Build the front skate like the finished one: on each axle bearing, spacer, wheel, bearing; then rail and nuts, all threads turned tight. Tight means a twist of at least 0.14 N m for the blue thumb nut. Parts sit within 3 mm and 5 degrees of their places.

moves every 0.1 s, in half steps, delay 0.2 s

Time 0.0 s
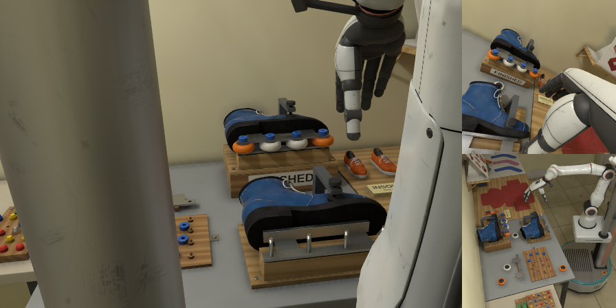C522 R553555419500600499520501598136t521485675i530648677m506649678r482650673l460647646e529489286

hold
Ri499500500m500497500
Ri497500500m500473498r500485502l500497502
Ri494500500m501438479r501441491l502469509
Ri493500499m502423446r502416458l509424494
Rm503444439r503429424l511413454
Rm502476456r501467433l506445432
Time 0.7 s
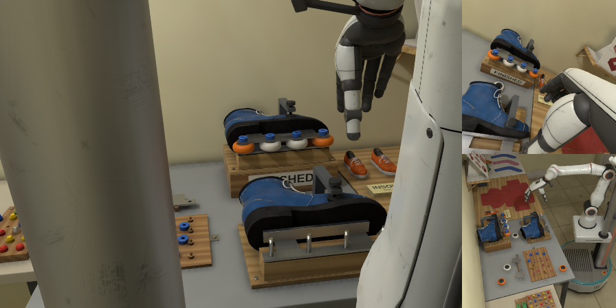C522 R553555419500600499520501598127t521485675i527648677m506618674r482627674l461638650e529489286

Rm501495483r501494465l502484451
R500500500m500498491l499503479
Rm500500493r501500497l501502495
Rm500500495r501500498l501501496 B499503500
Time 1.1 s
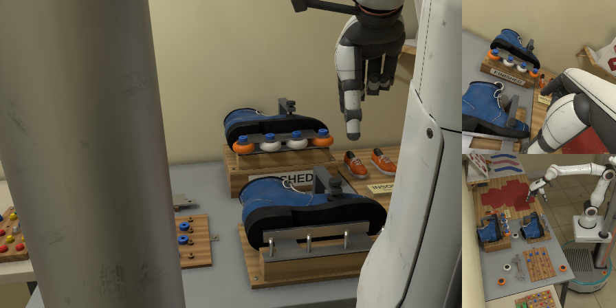C522 R553555419500600499520501598097t521484675i522643678m509562612r485557596l469554591e529489286

B498511500
R500498498 B496522500
B494534500
B492543499
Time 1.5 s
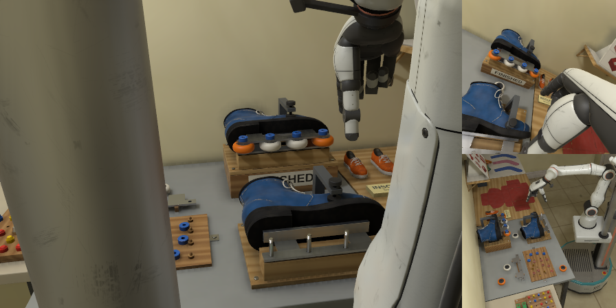C522 R552555419499600499519501598097t521484675i522643678m509562606r486557594l470556586e527489286

B491551499
B489557500
B488562500
B488565499
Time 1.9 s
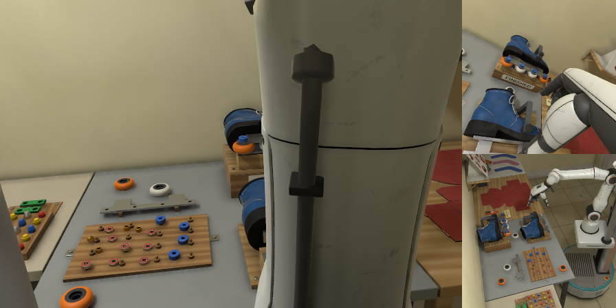C522 R534555419499600499520501598097t521484675i522643678m509562606r486557594l470555585e509489286

B488565499
B488563500
Rl500500499 B489561500
B490555499
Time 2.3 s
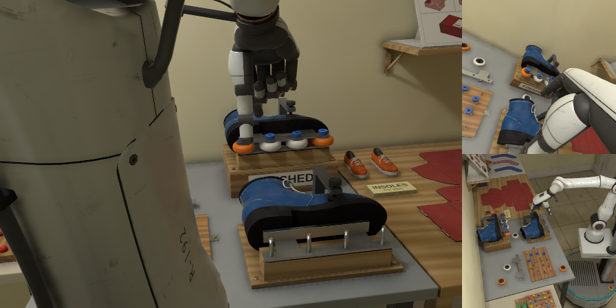C522 R505555420500600499520501598097t521484675i522643678m509562606r486557594l470555585e481489286

B491549499
B493540500
B495530500
B496519500
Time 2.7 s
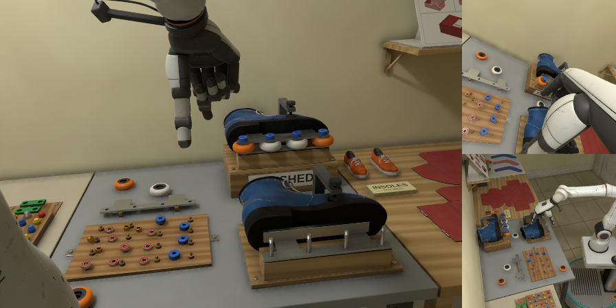C522 R481555420500600499520501598097t521484675i522643678m509562606r486557594l469556585e456489286

B498508500
hold
hold
hold
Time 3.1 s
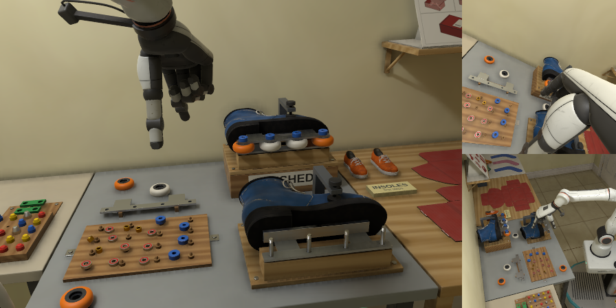C522 R471555420500600499520501598097t521484675i522643678m509562606r486557594l469555585e447489287

hold
hold
hold
R480514502500514500500t500502501i499500500
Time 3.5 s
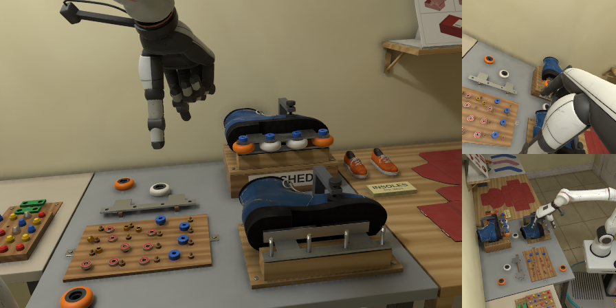C522 R472555420500600499520501598097t521484675i522643678m509562606r486557594l469556585e447489287

R458530506500526500500t500507501i499494500
R447536508500532500500t500511501i500490500
R447536510500532500500t500514501i500489500
R447538508500532500500i500490500
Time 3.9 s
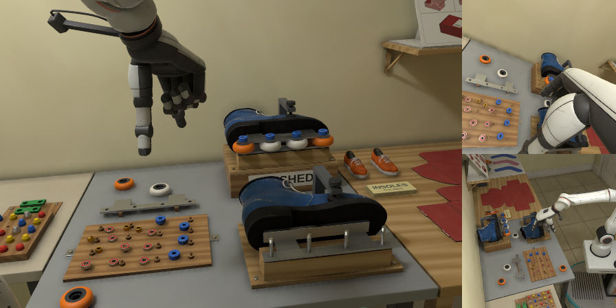C522 R466559421500600499532501595091t521488676i521639679m509562606r486557594l469556585e448489286

R447538508500532500500i500489500
R447536508500532500500t500503498i500490500
R447534510500532500500t500508500i500490500
R445530508500534502500t500511500i500489498
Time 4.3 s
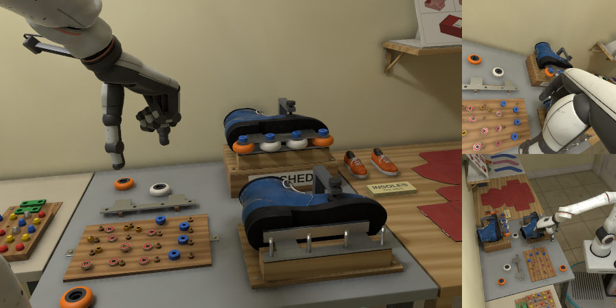C522 R455567423500600500555500584071t522501677i521624678m509562606r486557594l469556585e452488290

R443526508500534502500t500511500i500489493
R441518509500532500500t500510500i501488485
R443510510498530500500t500509499i502489481
R465504506498518502500t500509494i502490486
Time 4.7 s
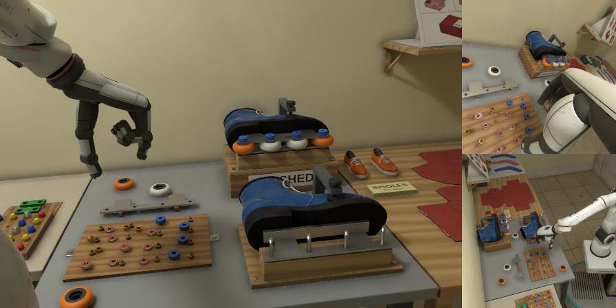C522 R443573425500600501574499567052t522512677i521609674m509562606r486557594l469556585e451487300

Rt500510487i502491493
Rt500510483i500498498
R504498497t500507486i500496499
Rt501509490i500498500
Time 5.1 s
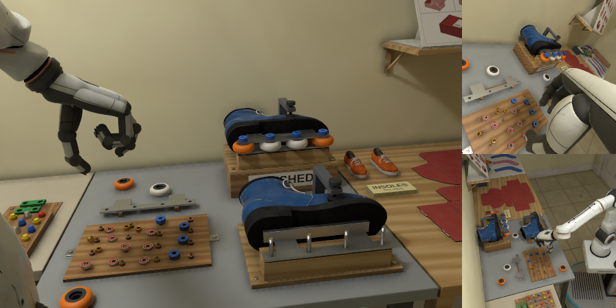C522 R436574426500600500581499558032t522526668i524596657m509562606r486557594l469555585e449487309

Rt501507497i500499500
R504498497t501506500i501494498m500500498r500501498l501500499
Rt500497499i500499500m501500500r500501500l501500500
Rt501499498m500500501r500500501
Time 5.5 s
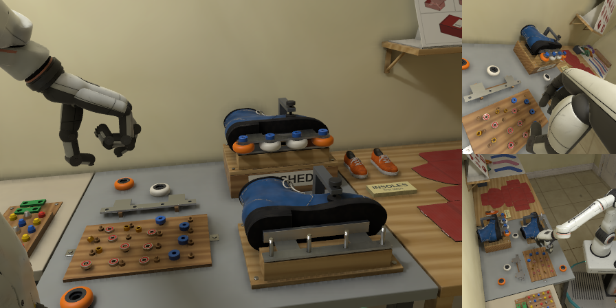C522 R436574426500600500581500559021t523536656i524595656m509562605r486557594l469555585e449487308

Rm500500501
Rt501504499i500498500
Rt501513497i502489496m500500497r500501497l500500498
R502502498t500504499i500498499m500501500r499500500l499500500
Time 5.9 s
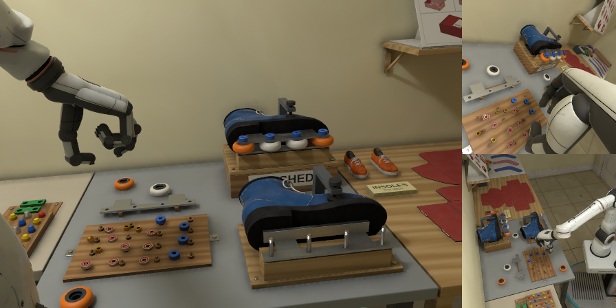C522 R436574426500600500581500559021t524535655i524594656m509562605r486557594l470555585e449487308

R502512498t500501501i500503501m500500501l500500501e500514500
R502528500l500500501e500532500
R502542500m500500501e500542502
R502550498e498542502
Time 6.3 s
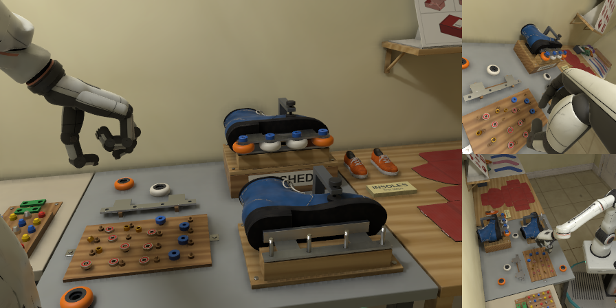C522 R436576426500600500581500559015t524541654i525592656m509562605r485557594l469555585e449488308

R502550498e498542502
R502542498e500542500
R502540498e500542500
R502538500e500540500
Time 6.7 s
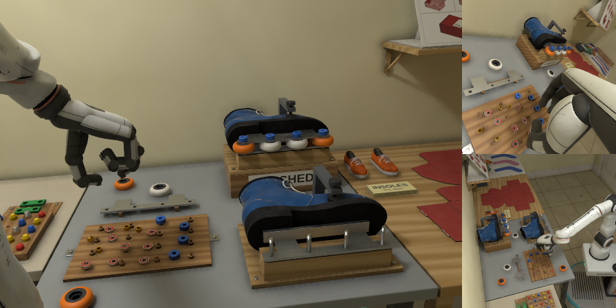C522 R436587426500600500581500559016t524540655i525593657m509562606r485557594l469556585e449497308

R502538500e500540502
R502538498e500540500
R502538498e500540500
R500532498e500540500
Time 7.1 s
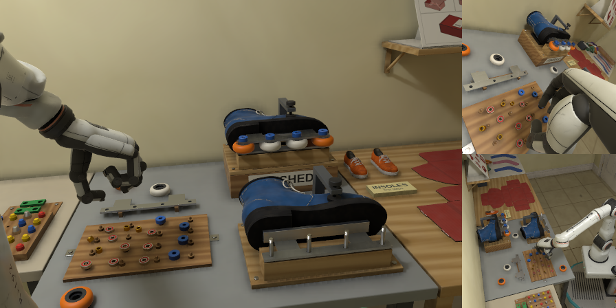C522 R437596426500600500581500559016t524540655i525593657m509562606r485557594l469556585e449506308

R500520500e502538498
R502506500
hold
hold
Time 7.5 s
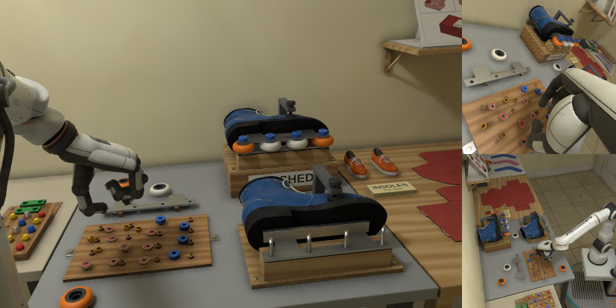C522 R436602426500600500581500559016t524540655i525593657m509562606r485557594l469556585e449516308

hold
hold
R503530495
R505562495
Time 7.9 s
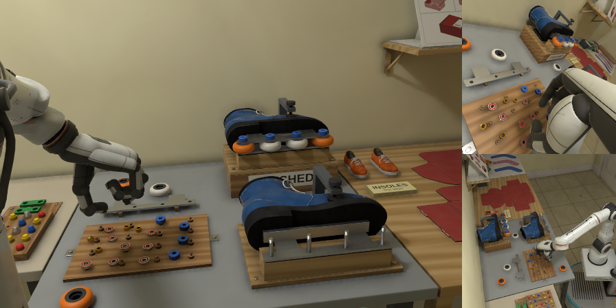C522 R437602426500600500581500559016t524540655i525593657m509562606r485557594l469556585e449515308

R507578495
R509574494
R507562495
R505548495
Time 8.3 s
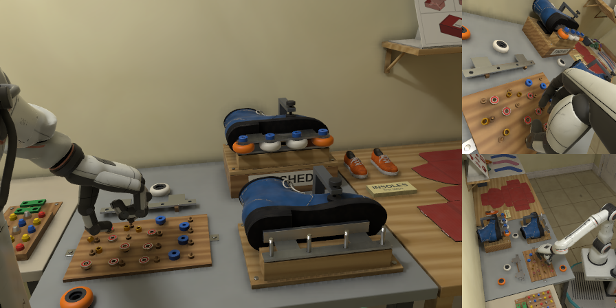C522 R437615425500600500581500559016t524540655i525593657m509562606r485557594l469556585e448515310

R502526498
R502508498
hold
hold
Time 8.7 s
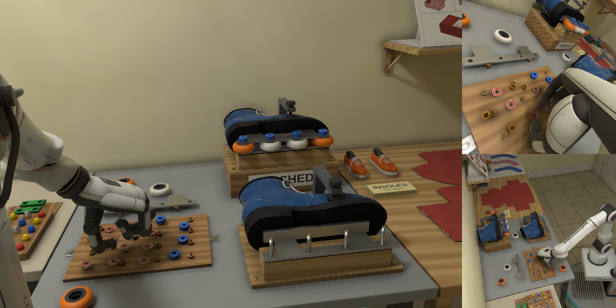C522 R438624425500600500581500559016t524540655i525593657m509562606r485557594l469556585e447516313

R502508500
R502520500
R502524500
R500520500
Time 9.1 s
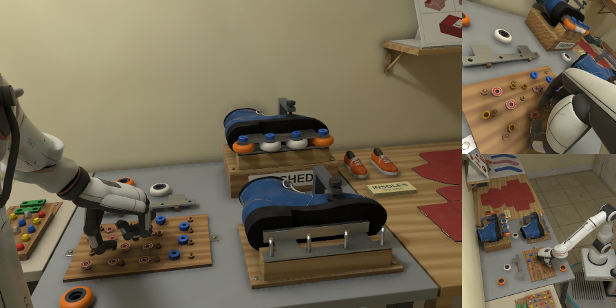C522 R438625425500600500581500559016t524540655i525593657m509562606r485557594l469556585e447516313

R502514500
R502510498
R502506498
Ri499501501
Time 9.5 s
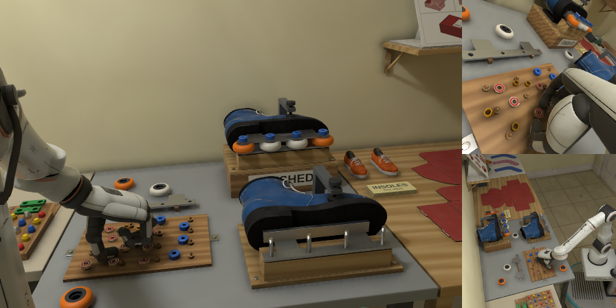C522 R438629425500600500581500559016t524540655i525593656m509562606r485557594l469556585e446516316

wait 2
R500492500
R500482500t501503500i500499501
R500482502t500505500i500495500
Ri501495500
